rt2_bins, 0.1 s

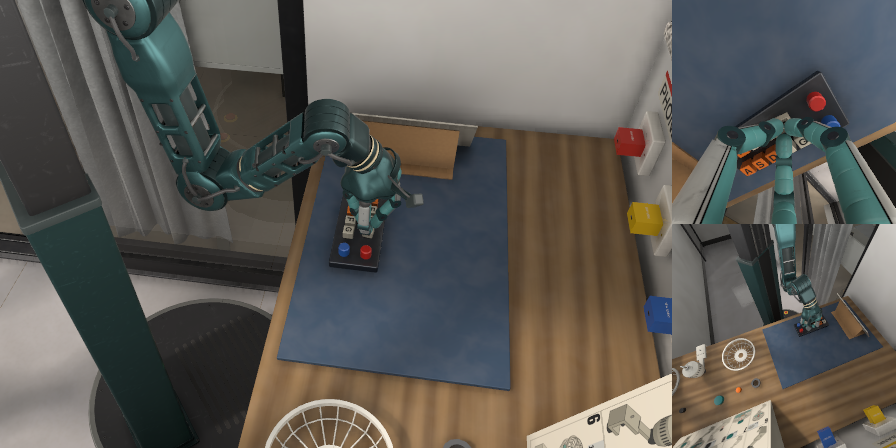R 327 -216 62, 0 0 -100, -96 28 0, 5, tips 0 -10 153, 8 5 153, -11 7 153. Base. Camera -122 -846 932, 34 57 -75, 85 -53 -1

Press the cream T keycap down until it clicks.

0 128 128 128 128 128 128 255 128 128 128 127 128 128 129 127 128 128 128 128
